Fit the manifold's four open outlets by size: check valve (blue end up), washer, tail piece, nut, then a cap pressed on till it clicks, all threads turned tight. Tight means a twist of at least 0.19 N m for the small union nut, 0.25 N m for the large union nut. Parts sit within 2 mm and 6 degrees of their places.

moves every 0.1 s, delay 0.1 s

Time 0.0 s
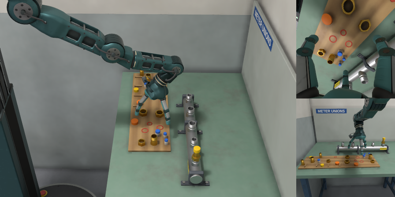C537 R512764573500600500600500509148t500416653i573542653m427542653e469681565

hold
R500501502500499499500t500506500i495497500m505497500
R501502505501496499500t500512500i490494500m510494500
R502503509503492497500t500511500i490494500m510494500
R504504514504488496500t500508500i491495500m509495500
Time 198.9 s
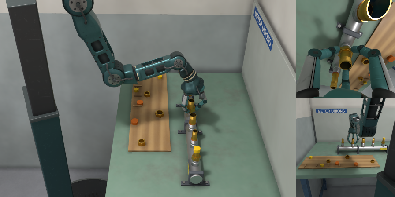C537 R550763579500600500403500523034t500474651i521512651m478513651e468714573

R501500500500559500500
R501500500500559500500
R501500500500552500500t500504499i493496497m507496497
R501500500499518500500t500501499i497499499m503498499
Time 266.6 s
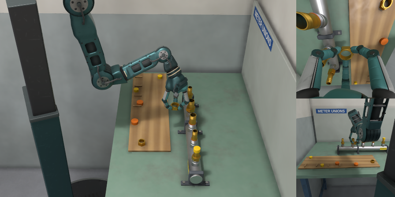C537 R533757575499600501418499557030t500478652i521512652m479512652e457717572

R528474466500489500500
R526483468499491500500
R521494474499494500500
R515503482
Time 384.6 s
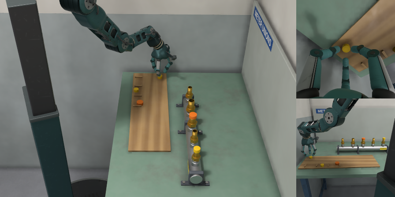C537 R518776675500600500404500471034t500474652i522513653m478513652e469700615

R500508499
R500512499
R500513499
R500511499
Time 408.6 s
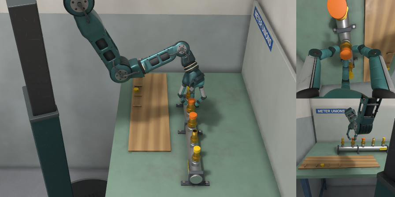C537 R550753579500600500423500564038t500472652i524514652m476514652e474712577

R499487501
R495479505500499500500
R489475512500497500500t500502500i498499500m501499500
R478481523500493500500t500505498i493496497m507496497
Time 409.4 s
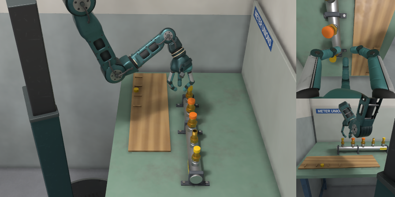C537 R536745594500600500414500550026t500478651i518510650m482510651e467714579

R464520536500485501500
R465522536501484501500i502501501
R465523536501484501500
R466524536501484500500
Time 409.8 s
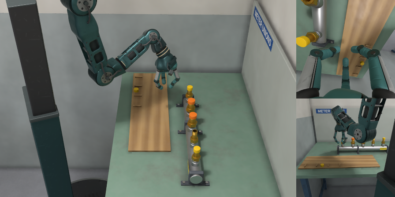C537 R521753609500600500404500530034t500475652i522513652m478512652e455717578

R466525536500484500500
R466525535501485500500
R466525534501486501500
R466525534501486501500
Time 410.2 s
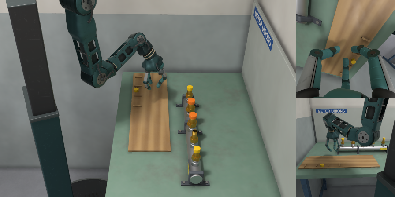C537 R506763624500600499400501508034t500475652i522513652m478513652e448718576

R467524534501487500500
R470521531501490500500
R474517527500494500500
R480513521500497501500
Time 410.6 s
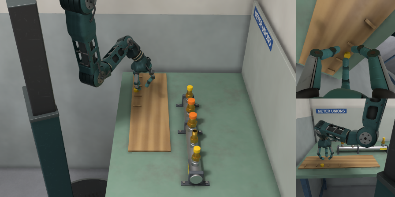C537 R495772636500600499400500492034t500475652i522513652m478513652e446718577

R486509514
R492505508
R496503504501500500500
hold
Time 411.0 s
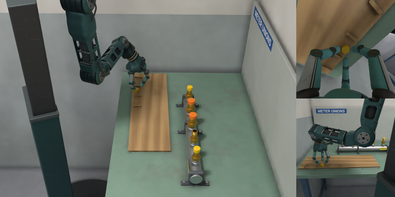C537 R488776643500600499401500490034t500475652i522513652m478513652e446718580

hold
R500500500
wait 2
R500504500
R500509500
R500512501
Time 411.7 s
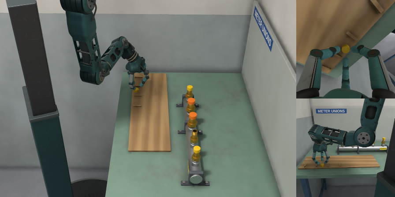C537 R488776643500600500401500489034t500475652i522513652m478513652e446718580

R500513501
R500511501
R500508500
R500504500
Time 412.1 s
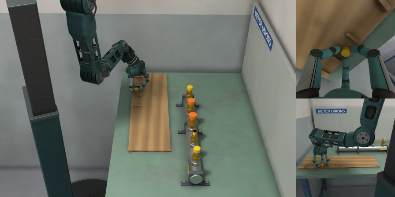C537 R488782643500600500401500489034t500475652i522513652m478513652e446718580

hold
hold
Rt500502500i498499500m501499500
Rt500505500i496498500m503498500
hold
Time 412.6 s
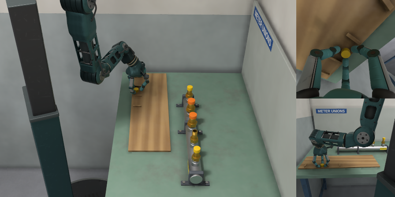C537 R488783643500600500401500489033t500475652i522513652m478512652e446718580

Rt500505500i496498500m503498500
Rt500505500i496498500m503498500
Rt500505500i496498500m503498500
Rt500501500i499500500m501500500
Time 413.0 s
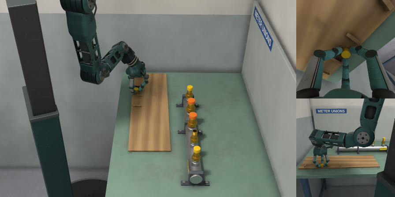C537 R488783643500600500401500489023t500481652i518510652m482511652e446718580

Rt500508496i489493494m511494495
Rt500517491i478487486m522488487
Rt500522487i472484480m528484481
hold
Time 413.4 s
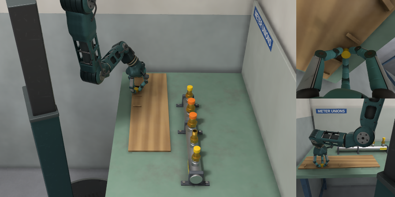C537 R488783643500600500401500489020t500483652i516509652m483510652e446718580

Ri474485482m526485482
hold
hold
R500494500
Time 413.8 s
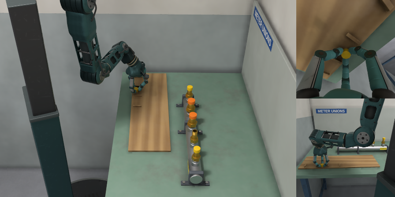C537 R488783643500600500401500489018t500484651i516509651m484509651e446718580

R501488497
R506483488500501500500
R512482477500503500500
R518481466500505500500
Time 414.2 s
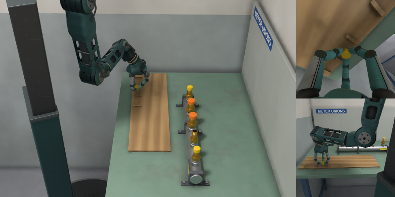C537 R489778640500600500400500490018t500484651i516509651m484509651e446718579

R522481458500507500500
R524481455500509500500
R525482454499510500500
R525483454499510500500
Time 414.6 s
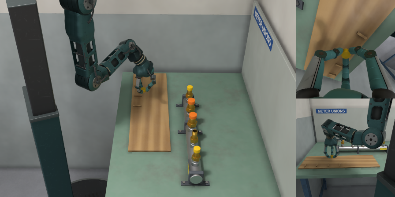C537 R498770623500600501400500501018t500484651i516509651m484509651e443719571

R525484454499510500500
R525484454499511499500
R525484453499511499500
R525485453499511500500
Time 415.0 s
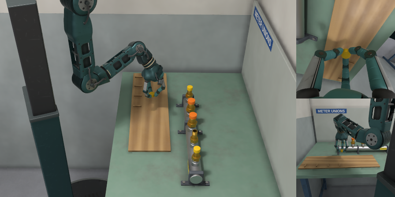C537 R509763604500600500401500517018t500484651i516509651m484509651e440719568

R525485453499511500500
R525486453499512500500
R525486453499512499500
R525486453499511499500
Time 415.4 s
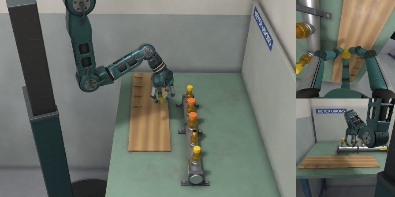C537 R519757584499600500405499533018t500484651i516509651m484509651e442719570

R526486453500511500500
R526487453500511500500
R526488453499511500500
R525489453499510500500
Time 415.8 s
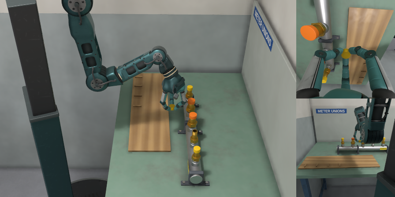C537 R529752567500600501411499545018t500484651i516509651m484509651e452718570

R525489453499509500500
R525490453499509499500
R525491454499508499500
R522494458499506500500
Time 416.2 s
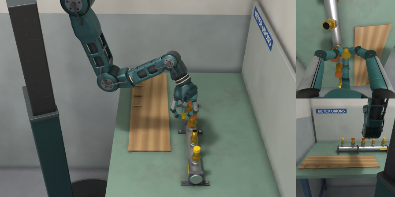C537 R539747547500600500418499557018t500484651i516509651m484509651e465715566

R519496464
R515498473
R510500481500501499500
R506501489
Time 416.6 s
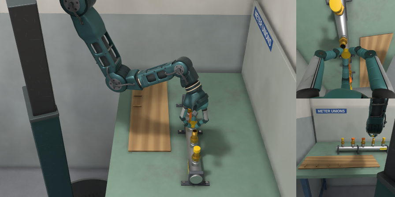C537 R548746531499600500421499562018t500484651i516509651m484509651e475711560

R503502495
R501501498
hold
hold
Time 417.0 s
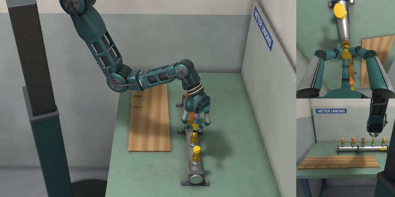C537 R549746529500600500422500562018t500484651i516509651m484509651e476711558

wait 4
R500504501
R501507501
R501509501
R500508500
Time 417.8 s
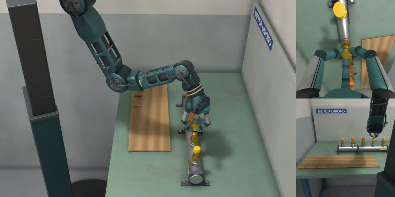C537 R549747529500600500422500562018t500484651i516509651m484509651e476711559

R500507500
R500505500
R500503500
hold
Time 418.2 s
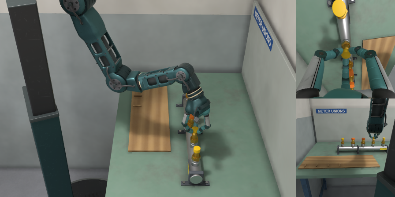C537 R550751529500600500422500562018t500484651i516509651m484509651e475711559

hold
hold
R499503500i473485482m527485481
R499507500
R500510500
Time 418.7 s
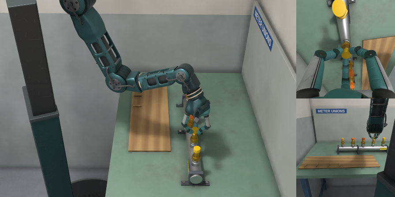C537 R550751529500600500422500562018t500484651i516509651m484509651e475711559

R500510500
R500511500
R500513500
hold
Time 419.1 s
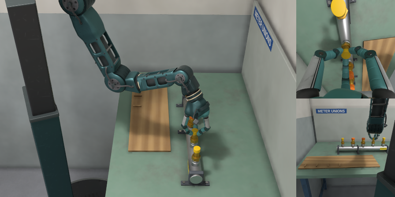C537 R550753529501600500422501562018t500484651i516509651m484509651e474711559

hold
R500506500
R500502500t500516492i479488487m520488488
R500501500t500506498i492496497m507496497
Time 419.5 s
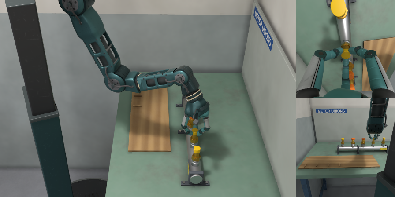C537 R550753529501600500422501562018t500484651i515509651m484509651e474711559

Rt500499500i500500501m500500501
Ri501500500m499500500
Rt500499499i501501499m499500499
Rt500498499i502501499m499501499
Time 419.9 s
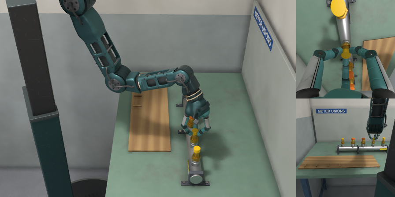C537 R549753529500600500422500562022t500482652i517510652m482510652e474712559

Rt500498500m498501500
Rt500498500
Rt500498500
Rt500497501i502501501
